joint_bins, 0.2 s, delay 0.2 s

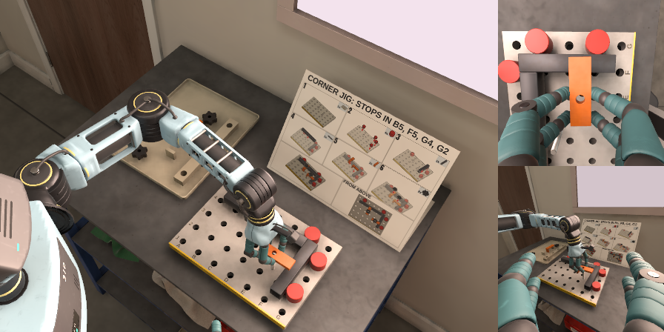R joints 21 36 7 126 -77 72 -117, 439 -129 321, 31 94 -15, 95 -32 -2, 112, tips 19 -66 131, 19 66 131, -19 66 131, -19 -66 131. L joints 88 43 -88 98 -93 79 -81, 522 135 101, 14 -15 -98, -72 -69 0, 20, tips 18 17 131, 19 -19 130, -19 -18 131, -19 18 130. Torso joints 683. Base. Camera 382 -401 1192, 10 58 -81, 99 -16 0

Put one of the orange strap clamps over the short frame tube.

128 128 128 128 128 128 128 255 128 128 128 128 128 128 128 128 128 128 128 128 128 128 128 129 128 128 128 11 128 128 128 128 128 128 128 128 128 128 128 128 128 128 128 128
